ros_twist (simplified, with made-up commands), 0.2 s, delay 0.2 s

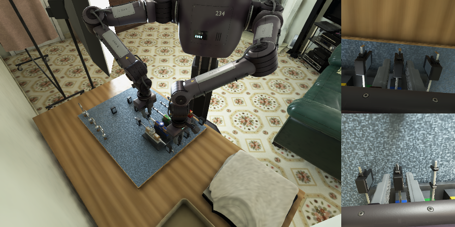R 341 -255 836, -1 0 -100, -85 52 1, 26. L 462 -58 835, 0 0 -100, 85 -53 0, 26. Base. Camera 958 25 1542, -67 -16 -73, -24 97 0

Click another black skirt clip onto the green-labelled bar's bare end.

right_twist: {linear: {x: -0.046, y: -0.054, z: 0.085}, angular: {x: 0.00, y: 0.00, z: -0.41}}
right_gripper: {position: 0.029}
left_twist: {linear: {x: 0.000, y: 0.000, z: 0.000}, angular: {x: 0.00, y: 0.00, z: 0.00}}
left_gripper: {position: 0.026}
cmd_vel: {linear: {x: 0.000, y: 0.000}, angular: {z: 0.00}}
